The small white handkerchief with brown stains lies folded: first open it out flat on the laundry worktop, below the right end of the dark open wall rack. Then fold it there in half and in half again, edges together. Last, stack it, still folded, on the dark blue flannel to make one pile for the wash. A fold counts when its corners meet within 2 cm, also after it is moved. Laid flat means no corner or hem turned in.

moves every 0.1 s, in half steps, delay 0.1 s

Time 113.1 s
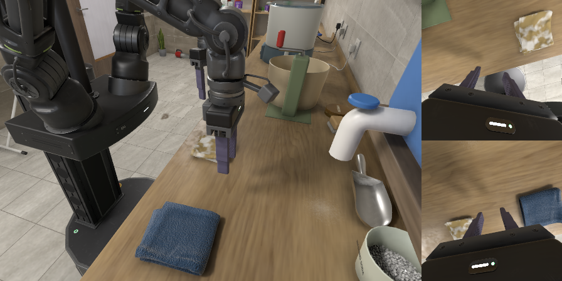C535 R511586349506600498468500405046e429488364 L501583433507599492428500431060e439475486

hold
hold
hold
L505502487503512501492
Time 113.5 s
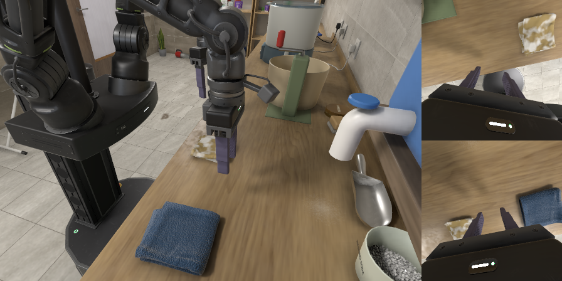C535 R511586349506600498468500405046e429488364 L501582434508599492431500428060e439475488

L513506474503526501485
L517512464501536502500
L519514460502540503479
L521514456504544502500
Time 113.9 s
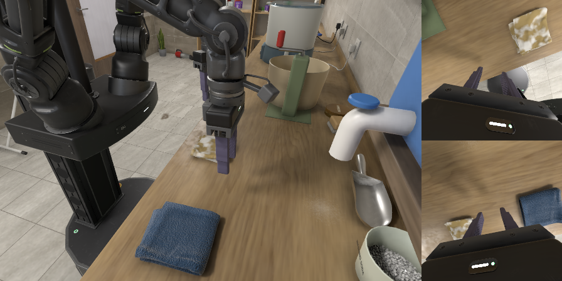C535 R511586349506600498468500405046e429488364 L504584429506600493420500441050e441475480

L523514452503546501490
L523516452501546502500e530520445
L521516454503546501493
L520516455502542499500
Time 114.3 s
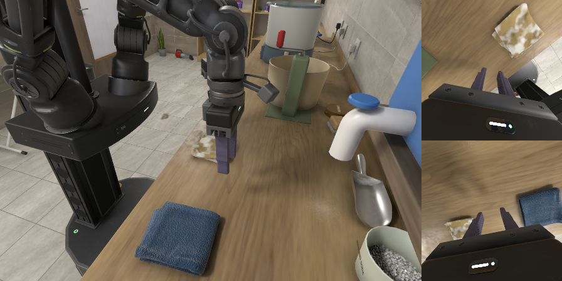C535 R511586349506600498468500405046e429488364 L510588417501600495403500476027e448479467

L518518459503540501500
L516520460503538501500
L514522456502538499500
L513524455502538499500
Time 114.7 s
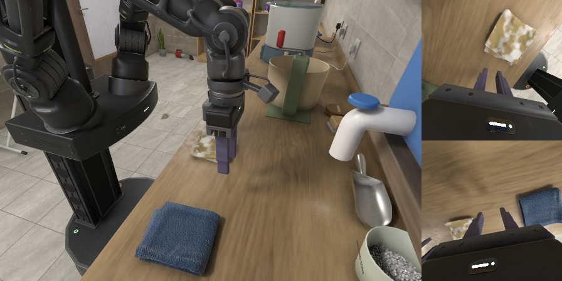C535 R511586349506600498468500405046e429488364 L514593407499600498400499506024e455485457

L512526458503534498500
L509524467502526499500
L505522479501518497500
L503522491499510498500
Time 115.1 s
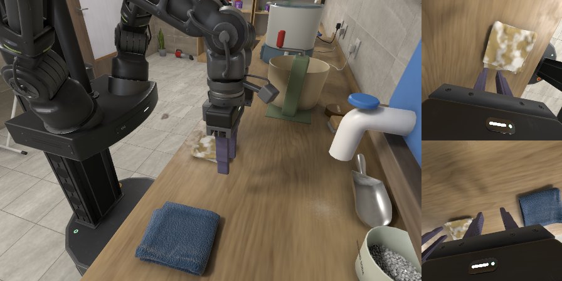C535 R511586349506600498468500405046e429488364 L516598399499600500404499529024e460492450

L500522500
L499518503
L498512501500500500496
L498506501
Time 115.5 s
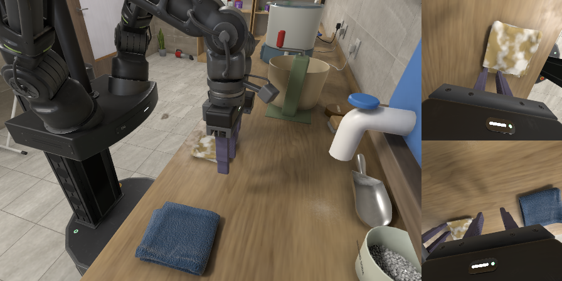C535 R511586349506600498468500405046e429488364 L517603398499600500405500532024e461494448

hold
hold
hold
L498502501500500500497
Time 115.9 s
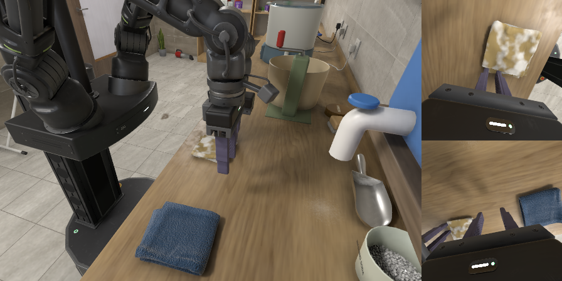C535 R511586349506600498468500405046e429488364 L517603398500600500405500532020e462494448

hold
hold
L499502503500500500497
L501502502
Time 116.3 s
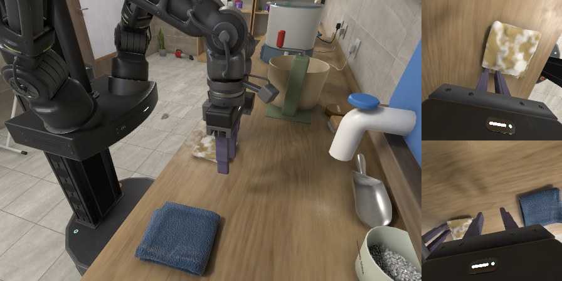C535 R511586349506600498468500405046e429488364 L517603398500600500405500532014e462494448

L503502501500498500496
L504502499
L506502501500500500497
L506502501
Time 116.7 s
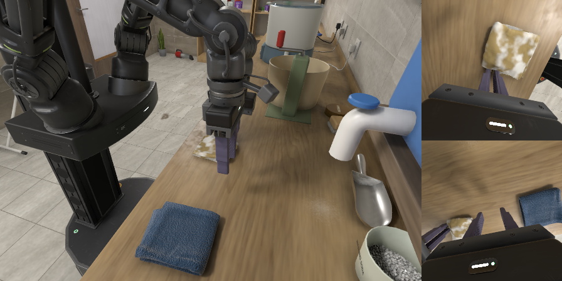C535 R511586349506600498468500405046e429488364 L518603397499600500405500532007e462495447

L506502501502500499495
hold
L501502502
L501502502
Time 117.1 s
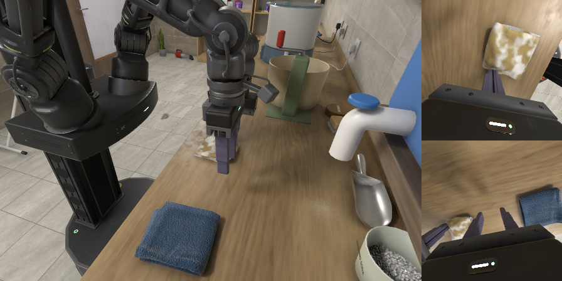C535 R511586349506600498468500405046e429488364 L519603397500600500405500532002e463495447

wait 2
L499498503
L499494503499500498510
L499492503499500498508
hold
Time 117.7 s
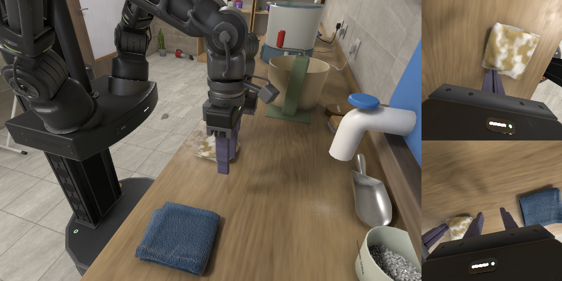C535 R511586349506600498468500405046e429488364 L519603397500600500405500532002e463495447

L499496503498500501500
hold
L498498501497500502500
L498496501
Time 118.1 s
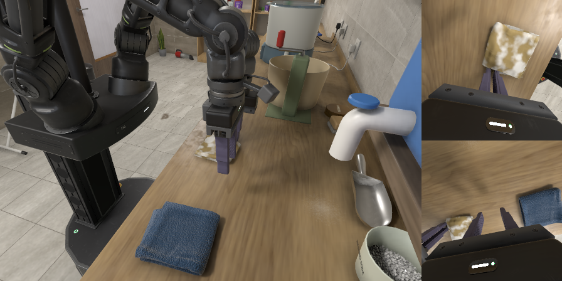C535 R511586349506600498468500405046e429488364 L519602397500600499405500532009e463495448

L500492507497500499500
L502488513
L504484519
L505480525500498500500e495492511
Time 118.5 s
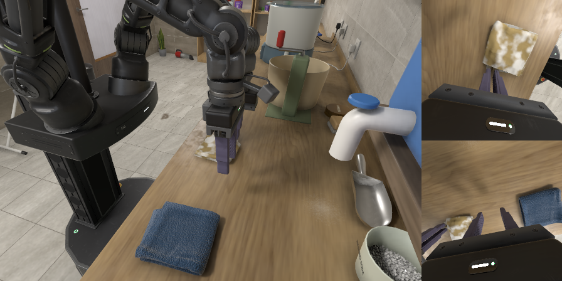C535 R511586349506600498468500405046e429488364 L520600399499600497405500532009e463494450

L501474536498488501500
L491472543498478501500
L483468553497462499500
L474466561496450501500
